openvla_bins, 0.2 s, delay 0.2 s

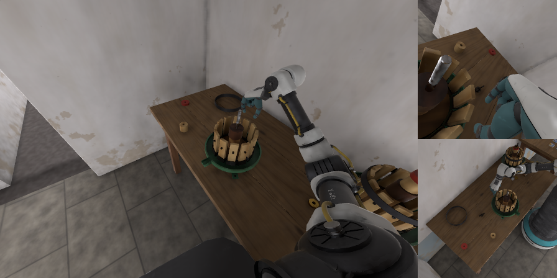R 179 -117 700, 1 66 75, -70 -53 48, 27, tips 15 17 124, 15 73 126, 7 44 67, -10 42 60, -21 40 54. Base. Head -26 43. Camera 632, 2 -69 -72

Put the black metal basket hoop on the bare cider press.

121 115 141 108 145 139 61 128 129 128 128 128 128 128 128 128 128 128 128 128 128 129 128 128 128 128 128
